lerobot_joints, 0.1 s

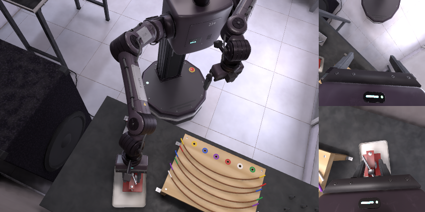R joints -45 141 21 59 -52 33 133, 651 -530 111, 37 -15 -92, -38 -92 0, 40. L joints 162 -11 -132 79 -35 79 -166, 436 -85 245, 0 0 -100, 0 100 0, 110. Torso joints 503. Camera 800 -546 1074, -38 21 -90, 36 93 7
{"right_j1.pos": -45.1, "right_j2.pos": 140.9, "right_j3.pos": 21.1, "right_j4.pos": 58.6, "right_j5.pos": -52.3, "right_j6.pos": 32.9, "right_j7.pos": 132.9, "right_grip.pos": 36, "left_j1.pos": 161.7, "left_j2.pos": -11.3, "left_j3.pos": -131.9, "left_j4.pos": 78.6, "left_j5.pos": -35.1, "left_j6.pos": 78.8, "left_j7.pos": -165.8, "left_grip.pos": 100, "t1.pos": 502.7}

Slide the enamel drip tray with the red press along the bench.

{"right_j1.pos": -40.1, "right_j2.pos": 141.4, "right_j3.pos": 20.2, "right_j4.pos": 60.5, "right_j5.pos": -55.8, "right_j6.pos": 34.1, "right_j7.pos": 131.7, "right_grip.pos": 36, "left_j1.pos": 161.7, "left_j2.pos": -11.2, "left_j3.pos": -131.9, "left_j4.pos": 78.7, "left_j5.pos": -35.1, "left_j6.pos": 78.8, "left_j7.pos": -165.8, "left_grip.pos": 100, "t1.pos": 502.8}
